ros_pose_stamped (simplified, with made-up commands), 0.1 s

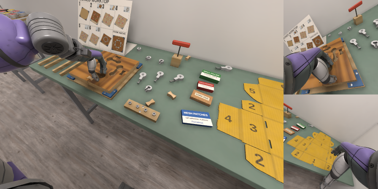R 277 -417 284, 0 0 -100, 99 -17 0, 96, tips 15 -12 123, 21 106 124, 4 106 125, -13 107 122. L 420 372 81, 0 0 -100, -97 -26 0, 36, tips 15 -21 125, 24 -72 125, 7 -72 125, -10 -40 66. Base. Head 28 49. Camera 176 37 378, 58 31 -76, 47 -88 0
right_pose: {position: {x: 0.2769, y: -0.4171, z: 0.2836}, orientation: {x: 0.765, y: 0.644, z: 0.000, w: 0.001}}
right_gripper: {position: 0.0960}
right_thumb: {thumb_x: 0.0150, thumb_y: -0.0121, thumb_z: 0.1230}
right_index: {index_x: 0.0211, index_y: 0.1057, index_z: 0.1242}
right_middle: {middle_x: 0.0040, middle_y: 0.1064, middle_z: 0.1253}
right_ring: {ring_x: -0.0125, ring_y: 0.1068, ring_z: 0.1216}
left_pose: {position: {x: 0.4198, y: 0.3716, z: 0.0812}, orientation: {x: 0.794, y: -0.608, z: 0.002, w: 0.002}}
left_gripper: {position: 0.0363}
left_thumb: {thumb_x: 0.0145, thumb_y: -0.0210, thumb_z: 0.1247}
left_index: {index_x: 0.0236, index_y: -0.0724, index_z: 0.1250}
left_middle: {middle_x: 0.0067, middle_y: -0.0722, middle_z: 0.1250}
left_ring: {ring_x: -0.0102, ring_y: -0.0402, ring_z: 0.0655}
base: {forward: 0.0000, left: 0.0000, turn_left: 0.000}
head: {pan: 0.490, tilt: 0.856}

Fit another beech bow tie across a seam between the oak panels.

right_pose: {position: {x: 0.2773, y: -0.4172, z: 0.2835}, orientation: {x: 0.765, y: 0.644, z: 0.000, w: 0.000}}
right_thumb: {thumb_x: 0.0149, thumb_y: -0.0120, thumb_z: 0.1231}
right_index: {index_x: 0.0211, index_y: 0.1056, index_z: 0.1243}
right_middle: {middle_x: 0.0039, middle_y: 0.1063, middle_z: 0.1253}
right_ring: {ring_x: -0.0126, ring_y: 0.1067, ring_z: 0.1216}
left_pose: {position: {x: 0.4325, y: 0.3137, z: 0.0792}, orientation: {x: 0.853, y: -0.521, z: 0.002, w: 0.002}}
left_gripper: {position: 0.0365}
left_thumb: {thumb_x: 0.0146, thumb_y: -0.0211, thumb_z: 0.1247}
left_index: {index_x: 0.0236, index_y: -0.0725, index_z: 0.1250}
left_middle: {middle_x: 0.0067, middle_y: -0.0723, middle_z: 0.1249}
left_ring: {ring_x: -0.0102, ring_y: -0.0407, ring_z: 0.0659}
base: {forward: 0.0000, left: 0.0002, turn_left: 0.000}
